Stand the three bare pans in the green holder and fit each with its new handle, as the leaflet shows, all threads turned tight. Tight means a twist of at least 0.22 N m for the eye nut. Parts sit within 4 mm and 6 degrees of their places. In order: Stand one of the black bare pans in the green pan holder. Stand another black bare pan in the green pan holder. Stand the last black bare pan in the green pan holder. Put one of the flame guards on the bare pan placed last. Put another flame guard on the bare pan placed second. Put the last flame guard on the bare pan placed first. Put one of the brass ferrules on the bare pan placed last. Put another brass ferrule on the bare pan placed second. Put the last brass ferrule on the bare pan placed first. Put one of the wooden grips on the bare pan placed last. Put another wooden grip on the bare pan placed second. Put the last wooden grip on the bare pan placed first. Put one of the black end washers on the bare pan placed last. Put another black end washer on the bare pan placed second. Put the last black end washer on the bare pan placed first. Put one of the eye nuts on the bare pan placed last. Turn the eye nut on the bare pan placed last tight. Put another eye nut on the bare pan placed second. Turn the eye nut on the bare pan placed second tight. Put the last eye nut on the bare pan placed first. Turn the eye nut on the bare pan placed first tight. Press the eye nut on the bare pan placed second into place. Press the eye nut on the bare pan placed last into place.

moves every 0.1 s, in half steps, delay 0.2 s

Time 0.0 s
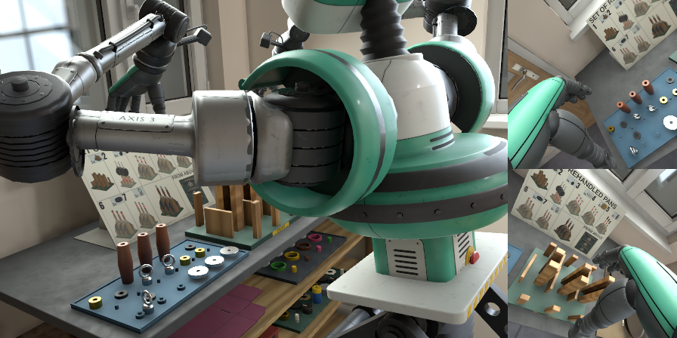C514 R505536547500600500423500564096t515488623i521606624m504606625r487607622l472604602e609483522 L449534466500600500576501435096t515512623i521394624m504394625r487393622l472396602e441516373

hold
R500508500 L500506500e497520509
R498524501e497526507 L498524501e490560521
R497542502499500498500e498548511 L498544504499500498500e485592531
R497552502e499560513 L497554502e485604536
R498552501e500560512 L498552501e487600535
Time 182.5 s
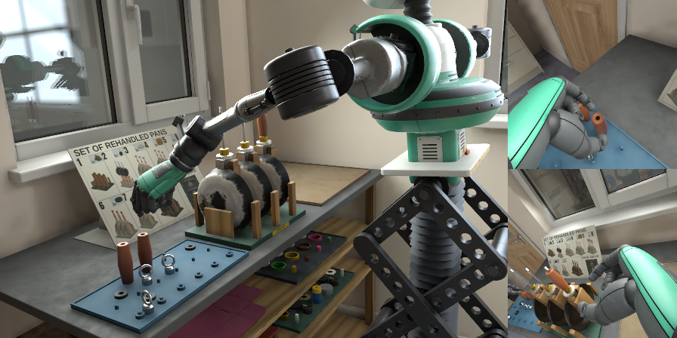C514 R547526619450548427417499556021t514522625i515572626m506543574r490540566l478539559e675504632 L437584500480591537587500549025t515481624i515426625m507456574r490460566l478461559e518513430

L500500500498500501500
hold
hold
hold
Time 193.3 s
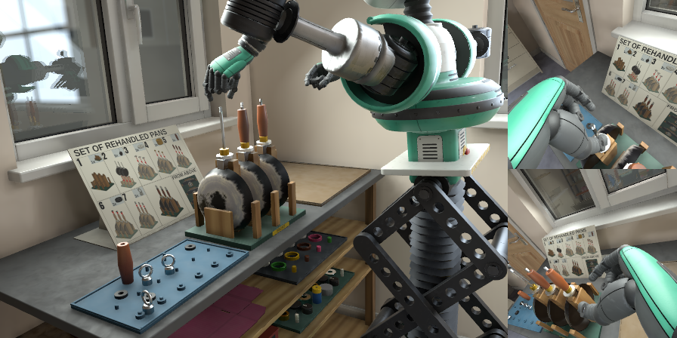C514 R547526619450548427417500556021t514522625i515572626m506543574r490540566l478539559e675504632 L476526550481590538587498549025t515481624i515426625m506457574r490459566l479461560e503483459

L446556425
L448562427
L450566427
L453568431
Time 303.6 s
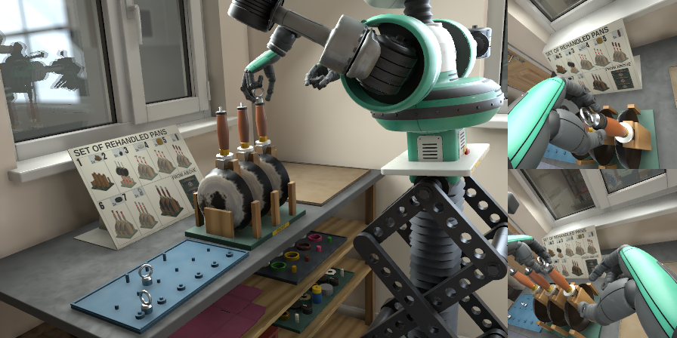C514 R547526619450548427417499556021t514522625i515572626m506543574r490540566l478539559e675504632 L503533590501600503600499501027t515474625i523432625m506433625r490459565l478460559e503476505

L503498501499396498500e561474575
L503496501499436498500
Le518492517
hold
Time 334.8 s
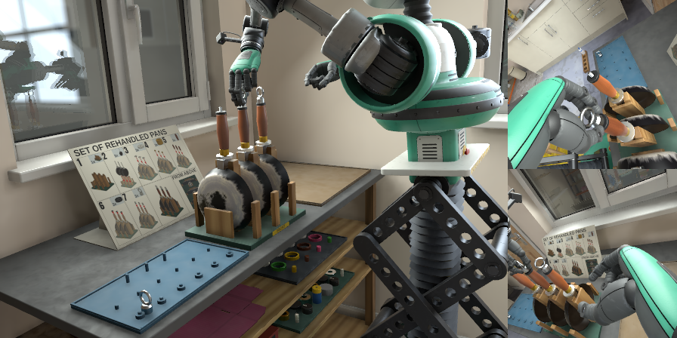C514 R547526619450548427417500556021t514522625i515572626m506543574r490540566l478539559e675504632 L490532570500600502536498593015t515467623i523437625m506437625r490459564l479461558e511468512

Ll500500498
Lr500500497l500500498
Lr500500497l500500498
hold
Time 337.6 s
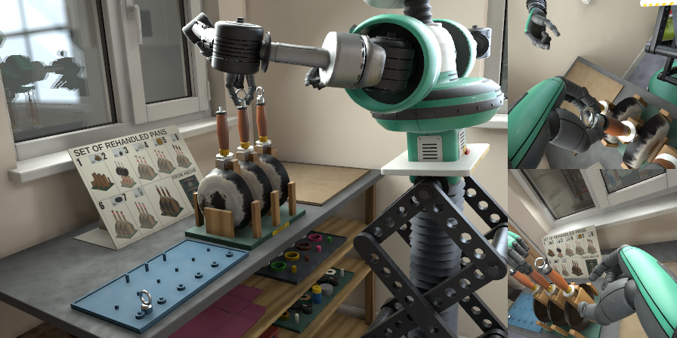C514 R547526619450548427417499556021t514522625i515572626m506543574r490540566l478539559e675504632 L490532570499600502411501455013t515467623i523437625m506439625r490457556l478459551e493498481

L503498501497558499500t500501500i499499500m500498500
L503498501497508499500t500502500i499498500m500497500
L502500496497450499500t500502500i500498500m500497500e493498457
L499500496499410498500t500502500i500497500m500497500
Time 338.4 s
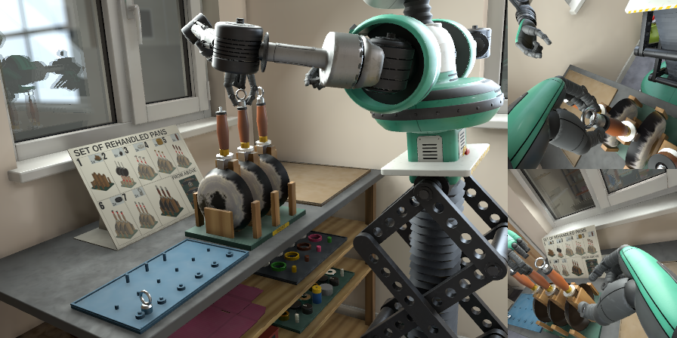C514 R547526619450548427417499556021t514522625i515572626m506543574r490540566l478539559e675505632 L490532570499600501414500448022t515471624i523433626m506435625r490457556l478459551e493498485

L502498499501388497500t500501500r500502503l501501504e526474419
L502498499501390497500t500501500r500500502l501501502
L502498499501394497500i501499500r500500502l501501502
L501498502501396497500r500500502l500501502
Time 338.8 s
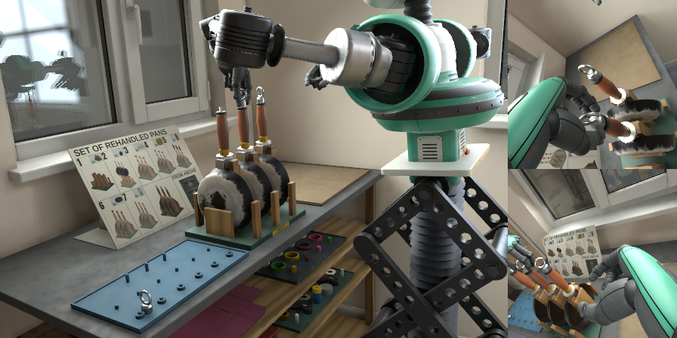C514 R547526619450548427417500556021t514522625i515572626m506543574r490540566l478539559e675505632 L490532570500600501478501402024t515472624i523433626m506433625r490460560l478460555e496494466

L501500502499398498500t500501501r500500502l500501502
L501500502500398500500r500500502l500500502e509450528
L501500502500394500500m500499501r500500502
L498498501497390499500r500500502l501500502e505440573
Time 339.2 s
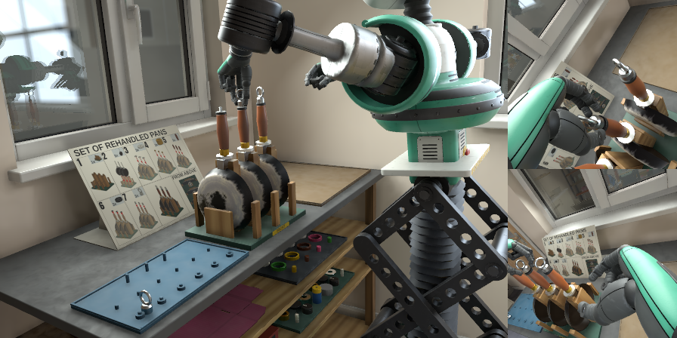C514 R547526619450548427417499556021t514522625i515572626m506543574r490540566l478539559e675505632 L490532570501600501549501413026t515474624i524432626m506433625r490460562l478461557e500488462

L498500501497388499500r500500502
L499498503497388499500r500500502l500500501e512448602
L501500502497388499500
L500498500497388499500e518472608
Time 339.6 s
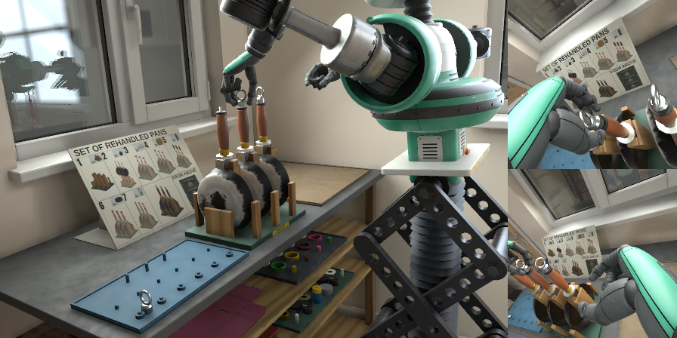C514 R547526619450548427417499556021t514522625i515572626m506543574r490540566l478539559e675504632 L490532570501600503596500473027t515474625i524432626m506432626r490460565l479461560e501477475

L500500500496388498500
L502500499496388498500t500497500i500502500m500502500e530478597
L502500499496388498500t500496499m500502499e543472591
L501496502497392499500t500491498i499504499m500505498r500500499l501500499e535488580
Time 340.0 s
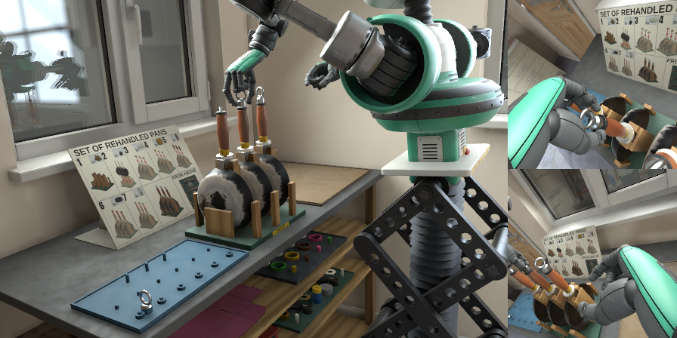C514 R547526619450548427417499556021t514522625i515572626m506543574r490540566l478539559e675505632 L490532570501600503586498550027t515474625i524432626m506432626r490460566l478461560e504471495

L501498502497426499500t500499500i500501500m500501500r500500501l501500500
L500498500499468498500t500495499i500503500m500502500r500500499l500500499
Lt501491498i499505499m500504499r500500497l500500497
Lt501487496i499507498m500507498
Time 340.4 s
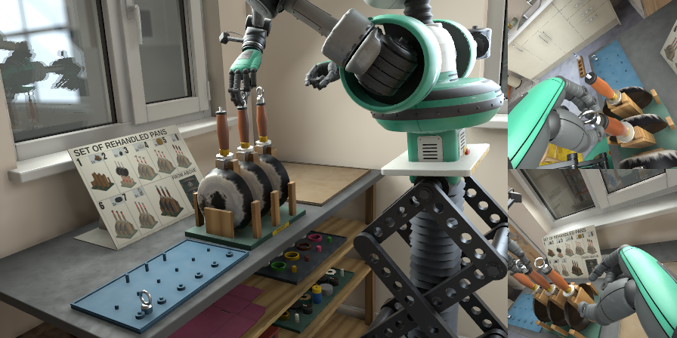C514 R547526619450547427417500556021t514522625i515572626m506543574r490540566l478539559e675505632 L490532571500600502540499592019t515469624i524435625m506435625r490460566l479461559e511468511

Lt502484495i499509497m500508497r500500497
Lt502484494r500500497l501499498
Lt501483494i499509497m499509497l501499498
Lr500500497l501499498
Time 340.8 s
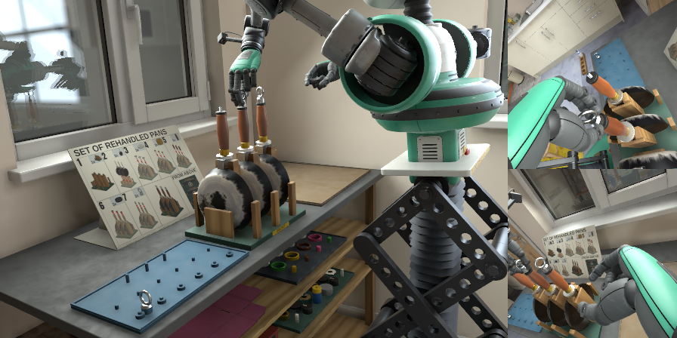C514 R547526619450548427417499556021t514522625i515572626m506543574r490540566l478539559e675505632 L490532570501600502539498592014t515466624i524437625m506437625r491460562l479461556e510469511

Li498510497l500500498
Lr500499497l500500498
L500500500500504500500
L500500500500536500500i498509497r499499498l500499498
L500500500501578502500e498480456
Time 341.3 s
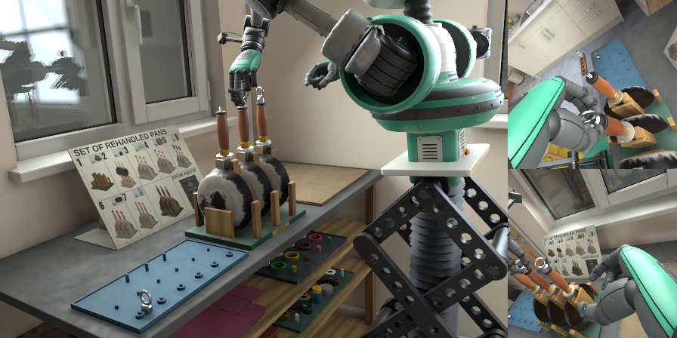C514 R547526619450548427417500556021t514522625i515572626m506543574r490540566l478539559e675505632 L490532570501600502539498592013t515466623i524438625m505437625r491460558l479460553e510469511

L501500497501602502500
L502500496501610502500r500498499l500499499
L501500497501610502500e485496407
L500500500502610503500
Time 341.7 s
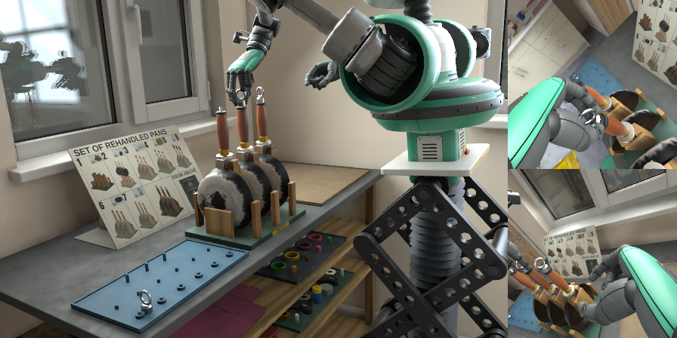C514 R547526619450547427417499556021t514522625i515572626m506543574r490540566l478539559e675504632 L490532571501600501576498565013t517466623i523438625m505438625r490459556l479459551e509466503

L500500500503610501500e483522397
L500500500503610501500
L499500498503610501500t498484494m501507497
L497500499503610501500e487558411
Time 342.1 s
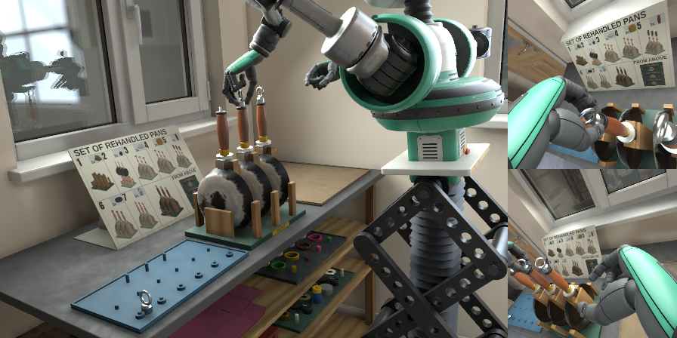C514 R547526619450547427417500556021t514522625i515572626m506543574r490540566l478539559e675504632 L490532570501600501599499490013t517466623i523438625m505438625r490457556l478458551e506468483

L497500499503606501500
L498500501503602501500
L498500501503600501500
L497500499503598501500e480562491
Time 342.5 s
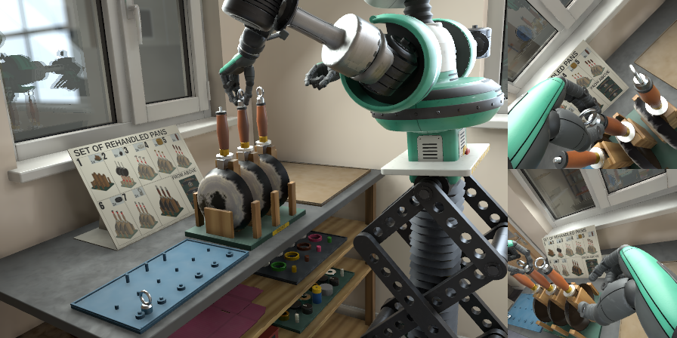C514 R547526619450548427417499556021t514522625i515572626m506543574r490540566l478539559e675504632 L491532570500600501562500422013t517466623i523438625m506438625r490457556l478458551e502479465

L497500499502598499500e473570510
L497500499502602499500t497484494
L500500500502608499500
L501500502501610497500e475524578
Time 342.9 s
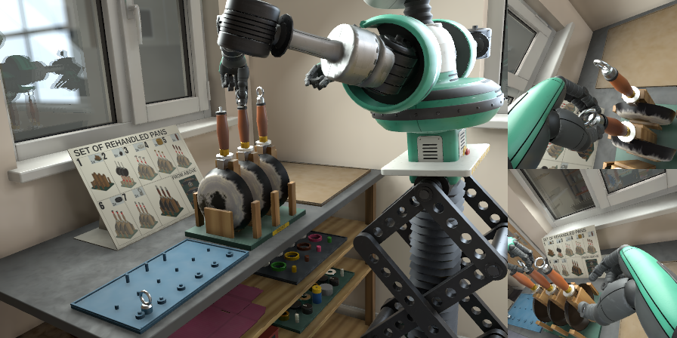C514 R547526619450548427417500556021t514522625i515572626m506543574r490540566l478539559e675505632 L490532570499600501496501400013t517466623i523438625m506438625r490457556l478458551e498492463

L501500502501612497500
L501500502500612500500e487506601
L503500501500612500500t498490497i499505499m500505498
L503500501497610499500t500498500i500501500m500501500
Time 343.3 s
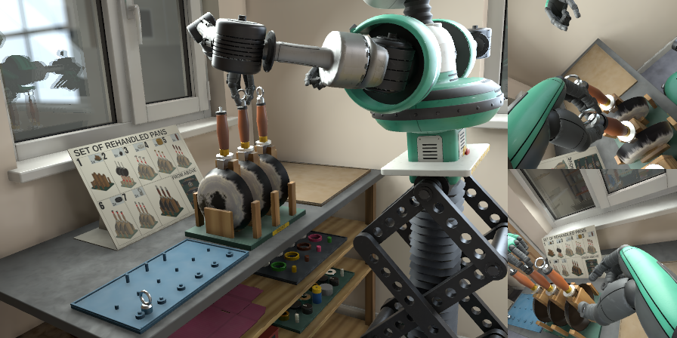C514 R547526619450548427417499556021t514522625i515572626m506543574r490540566l478539559e675504632 L490532570500600502426501432013t516466623i523438625m506438625r490457556l478458551e493498477

L503500501497594499500t500501500i500499500m500499500e510496596
L503500501497554499500t500501500i500499500m500498500
L502500499497502499500t500502500i500498500m500497500
L501502497497446499500t500502500i500498500m500497500
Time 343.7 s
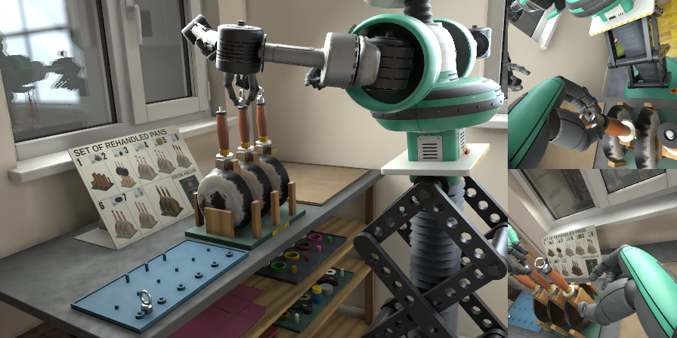C514 R547526619450548427417500556021t514522625i515572626m506543574r490540566l478539559e675504632 L490532570500600503400500502015t516467624i524437625m506437625r490457556l478458551e494498498

L499500496499406498500t500502500i500497500e490502411
L499498496501390497500i500499500
L501498497499388496500e505494390
L501494502501390497500t500502500m500499500r500501502l500501501
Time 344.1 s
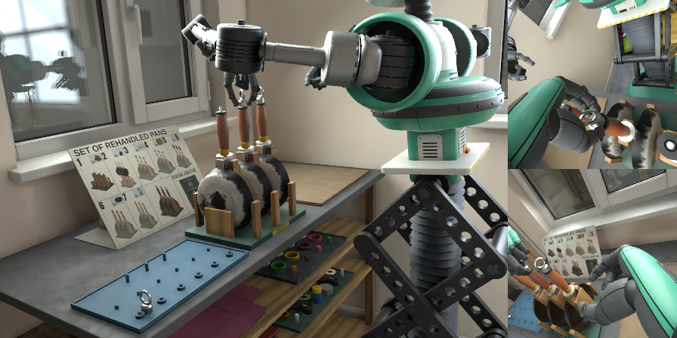C514 R547526619450547427417500556021t514522625i515572626m506543574r490540566l478539559e675504632 L490533571500600501403500474021t516470624i524434625m506434625r490457556l478458551e493498490

L503498501501390497500t500503500i500499500r500502506l501502505
L503500501501388497500t499503500r500501504l500502504e524480423
L500498500501390497500r500501507l501502504
L500496500502394499500t500501500l500501504
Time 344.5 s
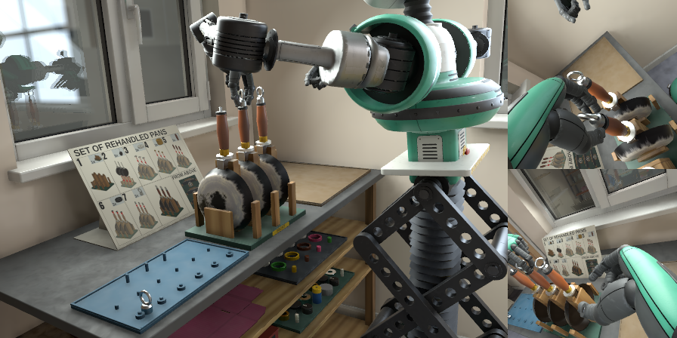C514 R547526619450548427417499556021t514522625i515572626m506543574r490540566l478539559e675504632 L490533570500600501451501413023t516472624i524434625m506433625r490459558l478459552e495496470

L501498502502398499500t500501500r500501504e519460481
L501500502499400498500r500500502l500500503
L501498502499398498500
L501498502499394498500e506446549
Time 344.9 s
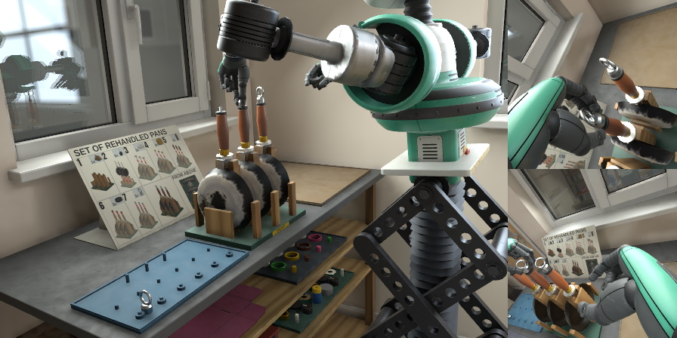C514 R547526619450548427417499556021t514522625i515572626m506543574r490540566l478539559e675504632 L490533570501600502525501403026t515473624i524433625m506433625r490460565l478461558e499490461

L500498500498390501500
L498498501498388501500
L499498503497388499500e510450603
L501498502497388499500
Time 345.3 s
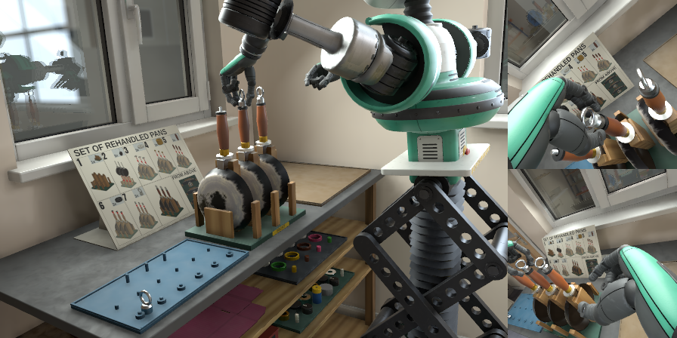C514 R547526619450548427417500556021t514522625i515572626m506543574r490540566l478539559e675505632 L491533570502600502584500446026t515474624i524433625m506433625r490460566l478461560e501479470

L500498500497388499500
L500500500497390499500e519484602
L500500500496390498500t500499500i500502500m501502500e533474598
L500498500496388498500i500501500m501500500e543470591
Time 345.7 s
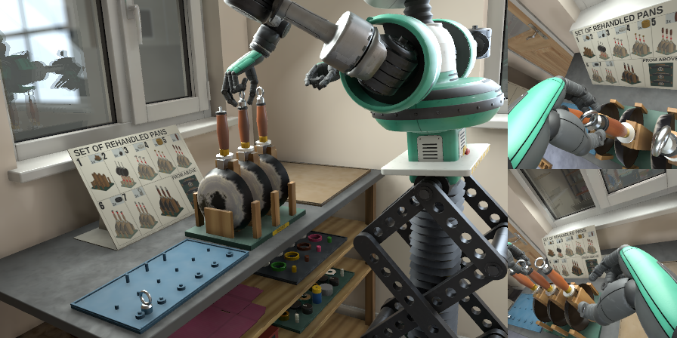C514 R547526619450548427417499556021t514522625i515572626m506543574r490540566l478539559e675504632 L490532570501600503597498523026t515474624i524433625m506433625r490460566l478461560e503472491

L501496502497394499500t501493499i500503499m500503499r500500499l501499499
L501496502498430501500t500497500i500503500m500503500r499500500l501500500
L500500500t500496499m500503499
L501500497499496498500t501490497i499506499m500505498r500500497l500500498
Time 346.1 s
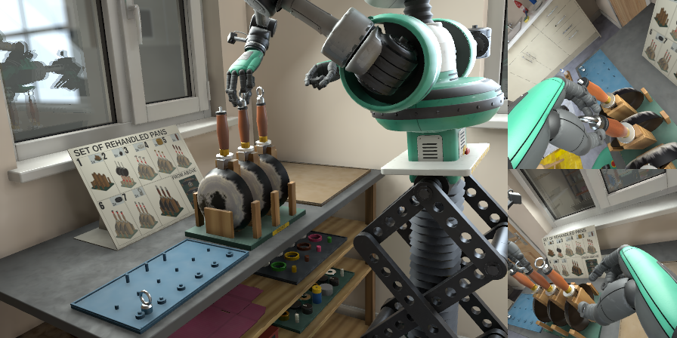C514 R547526619450548427417499556021t514522625i515572626m506543574r490540566l478539559e675504632 L490532570500600502552498585023t515472624i524434625m506434625r490460566l479461559e509468508

L501500497t501484495i499508497m499508497
L500500500500500500500t501485495i499508497l501500497
Lt501485496m500507498r500500497l501499497
Lt501485495
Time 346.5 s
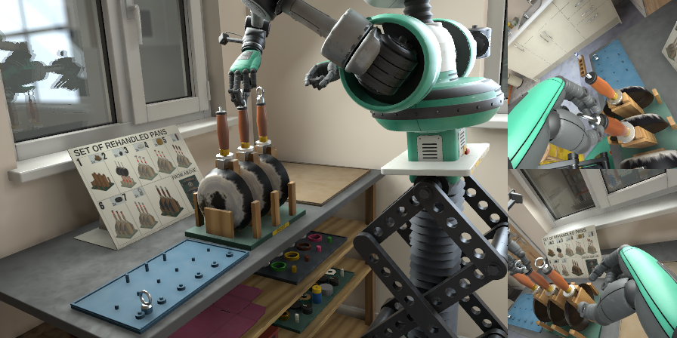C514 R547526619450548427417500556021t514522625i515572626m506543574r490540566l478539559e675504632 L490532570501600501541498591015t516467623i523438625m506437624r490460563l479461558e510469511

Li499508498m500508497r500500497l500500498
Lr500500497l500500498
hold
L502498499500506500500t501485495r500499498l500499498
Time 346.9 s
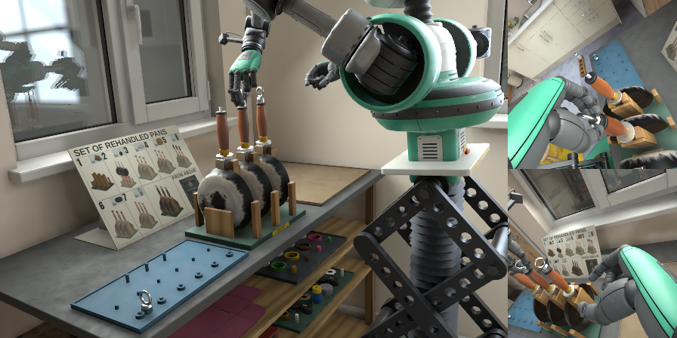C514 R547526619450548427417500556021t514522625i515572626m506543574r490540566l478539559e675504632 L490532570500600501541499591014t516467623i524438625m506438624r490460560l479460555e510470511

L500500500500540500500e503486479
L500500500501580502500
L501498497501604502500r500499499l500499499e494480428
L501498497503610501500
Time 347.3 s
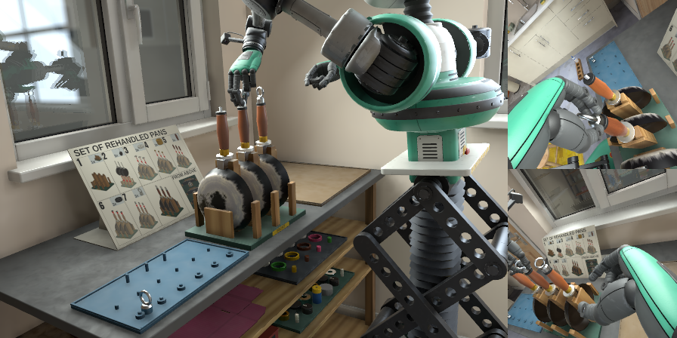C514 R547526619450548427417500556021t514522625i515572626m506543574r490540566l478539559e675504632 L490532571501600501551499586013t516467623i524438625m506438624r490459558l479459552e510468509

L499500498501610502500e485498407
L500500500501608502500t498485495r499499499
L500500500501608502500
L500500500503610501500e482542395
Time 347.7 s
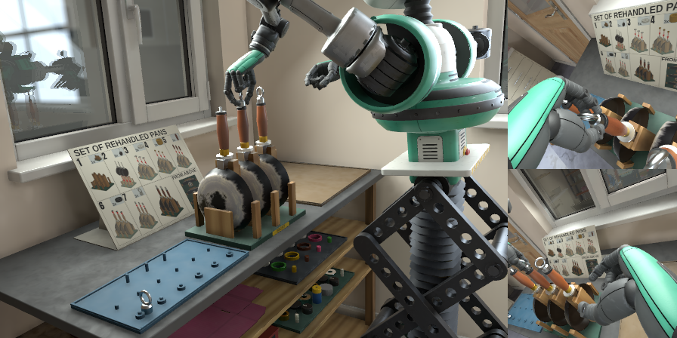C514 R547526619450548427417499556021t514522625i515572626m506543574r490540566l478539559e675505632 L490532570501600501597499526013t517466623i524438625m506439624r490458557l478458551e507466493

L497500499503610501500
L497500499503608501500e488558412
L497500499503606501500
L497500499502602499500
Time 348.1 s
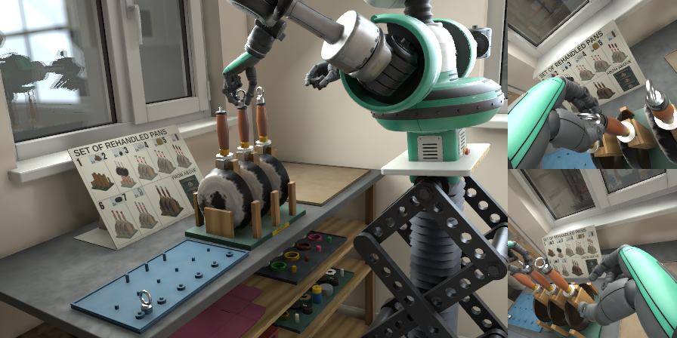C514 R547526619450547427417499556021t514522625i515572626m506543574r490540566l478539559e675504632 L491532570500600501586500449013t517466623i524439625m506439624r490458556l478458551e503474472

L497500499502598499500
L498500501502596499500e479560497
L498500501502598499500e473564517
L497500499502604499500
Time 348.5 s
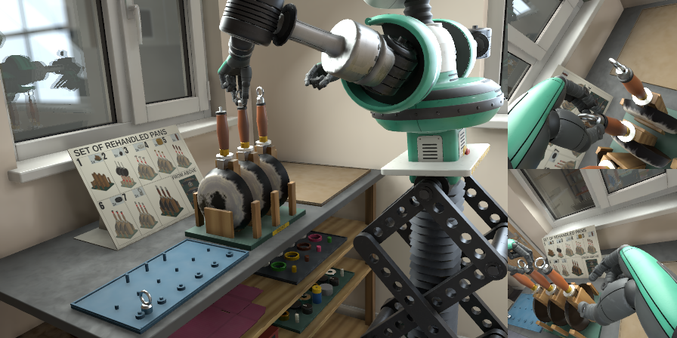C514 R547526619450548427417499556021t514522625i515572626m506543574r490540566l478539559e675504632 L490532570500600500528500404013t517466623i524438625m506439624r490458556l478458551e501486462

L497500499502608499500t497485495r500499499
L500498500501610497500
L501498502499610498500e482510593
L502498503499610498500
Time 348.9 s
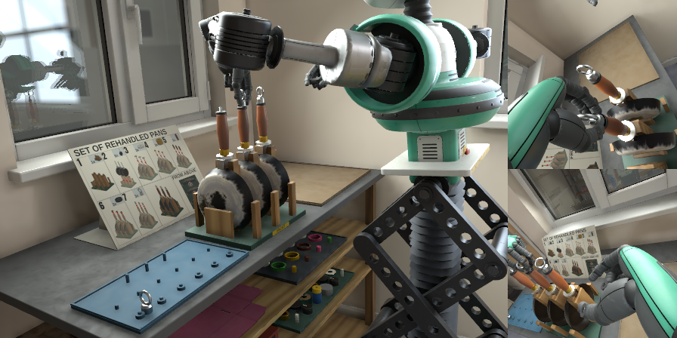C514 R547526619450548427417499556021t514522625i515572626m506543574r490540566l478539559e675504632 L490532570499600501456500410013t517466623i524438625m506439624r490457556l478458551e495496469

L501498502500610500500t499492498i499504499m500504499
L503498501500612500500t500499500i500501500m500501500e504502612
L503498501497592499500t500501500i500499500m500499500
L503498501497548499500t500501500i500499500m500498500
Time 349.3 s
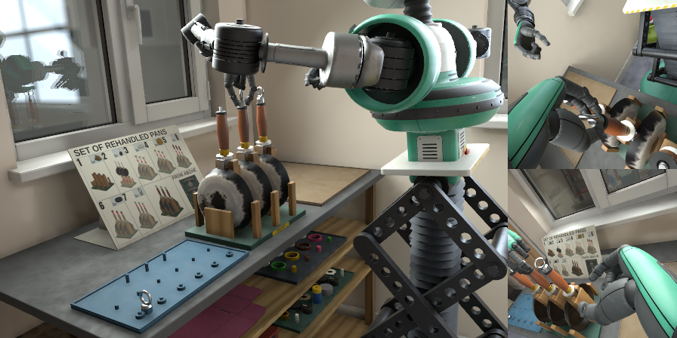C514 R547526619450548427417500556021t514522625i515572626m506543574r490540566l478539559e675504632 L490532571499600502405500468013t516466623i524438625m506439624r490457556l478458551e493499489

L502498499497494499500t500502500i500498500m500497500
L501500497497442499500t500502500i500498500m500497500e496494446
L499500496499406498500i500498500m500497500
L501498497501392497500m500499500
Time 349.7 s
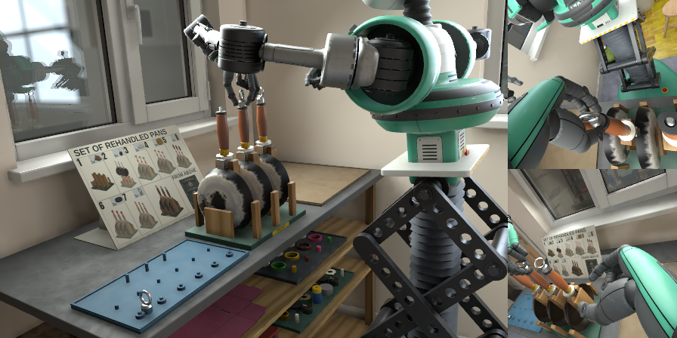C514 R547526619450547427417500556021t514522625i515572626m506543574r490540566l478539559e675505632 L490532571500600502400500504018t516469624i525436625m506437624r490457556l478458551e494499499

L501500497499390496500t500502500m500499500r500501502l500501501e503500395
L500498500501390497500i499499500l500500503
L501498502501390497500e520480410
L503498501501390497500t499502500m500499501r500503503l500500503
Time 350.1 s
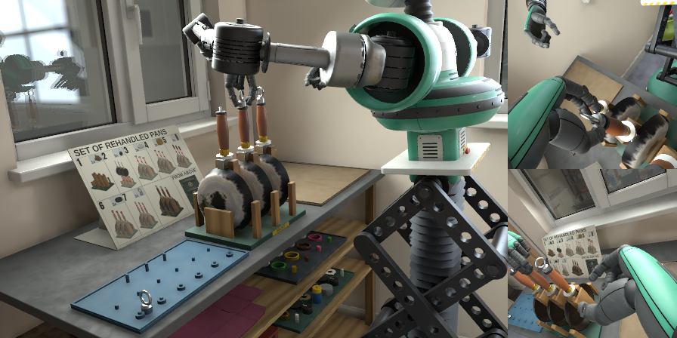C514 R547526619450548427417500556021t514522625i515572626m506543574r490540566l478539559e675504632 L490533570500600501422500438022t516471624i525434625m506434624r490457556l478459551e493498480

L502498499501390497500i500499500r500503504
L502498499502394499500
L501498502500398500500m501499500r500500502l500500502
L501500502499398498500r500500502e512456507
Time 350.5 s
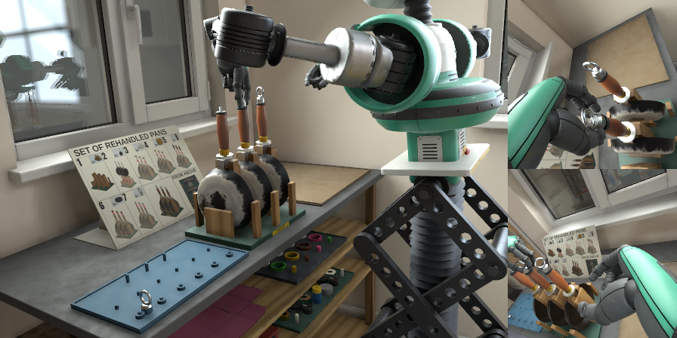C514 R547526619450548427417499556021t514522625i515572626m506543574r490540566l478539559e675505632 L490533570500600500489500401025t515473624i524433625m506433625r490460560l478459555e497493464

L501500502499396498500r500500502l501502503
L500498500500392500500r500500502l501502503e507444551
L498498501498390501500t500501500r500500502
L498498501497388499500
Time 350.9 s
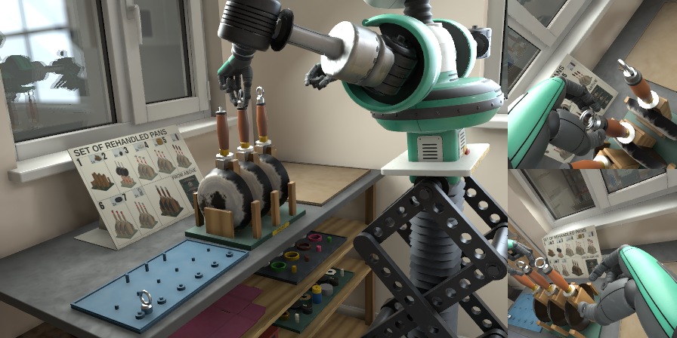C514 R547526619450548427417499556021t514522625i515572626m506543574r490540566l478539559e675505632 L490533570502600501559500419026t515473624i524432625m507432625r490461563l478460557e500485464

L498498501497388499500r500499501e511450605
L498498501497390499500r500499501
L500498500496390501500
L500500500496388501500e522480603
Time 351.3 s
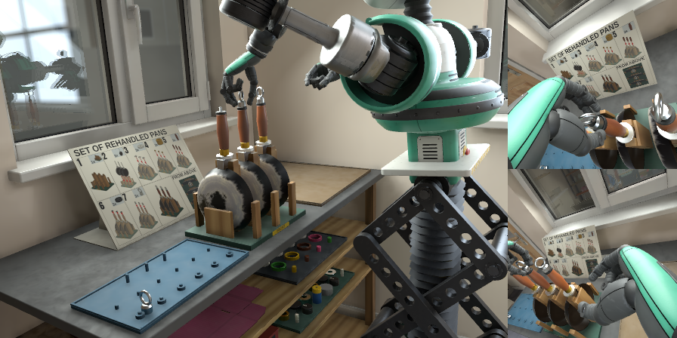C514 R547526619450548427417499556021t514522625i515572626m506543574r490540566l478539559e675505632 L490533570502600502599499485027t515474624i524432625m507432625r490461565l478461559e501475481

L501500502497388499500t500498500i500503500m500503500e537470598
L501498502497390499500t500496500i500504500m500504500e543470589
L503496501497400499500e542478575
L500496500497440499500t500498500
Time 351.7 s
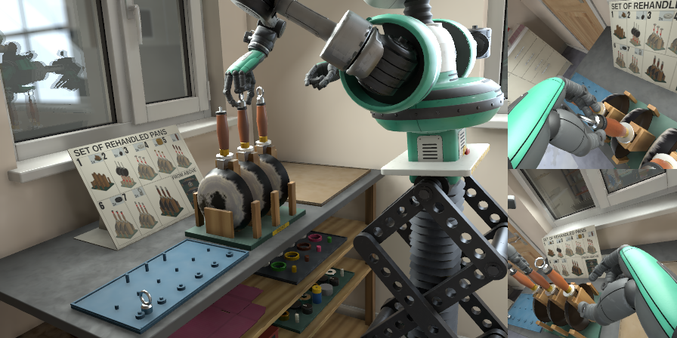C514 R547526619450548427417500556021t514522625i515572626m506543574r490540566l478539559e675505632 L490533570501600502580498560026t515474624i524433625m507433625r490460566l478461559e506470501

L500498500500478500500t500493499i499504499m499504499r500499498l501500498
Lt501487496i499507498m499507497r500500497l501500497
Lt501485496i499508498m499508497r500500497
Lm500507497r500500497l501500497
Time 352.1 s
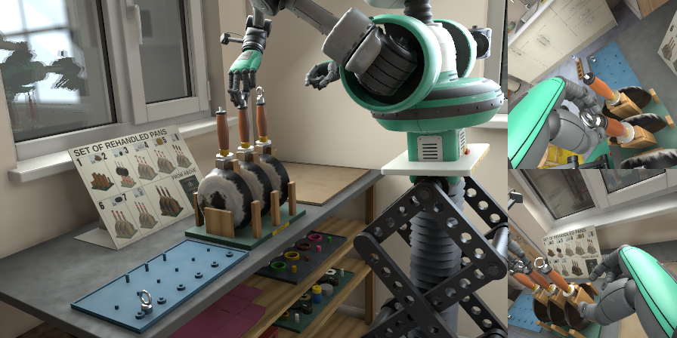C514 R547526619450547427417500556021t514522625i515572626m506543574r490540566l478539559e675505632 L490532571500600502544498590018t515470624i524437625m506436625r490460565l479461559e511467511

Lt501486496i499507498m500508497r500500497
Li499507498m500509497r500500497l500500498
Lr500500497l500500498
Ll500499498
